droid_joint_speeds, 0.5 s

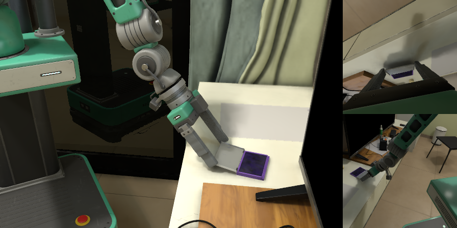R joints -48 53 -6 112 4 -18 6, 471 430 28, 46 42 -78, -68 74 0, 96. Torso joints 403. Camera 1062 22 500, -80 39 -47, 44 90 -1

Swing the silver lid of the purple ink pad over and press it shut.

[0.04, 0.08, -0.19, -0.43, -0.07, 1.18, -0.07, 0.17, 0.000]
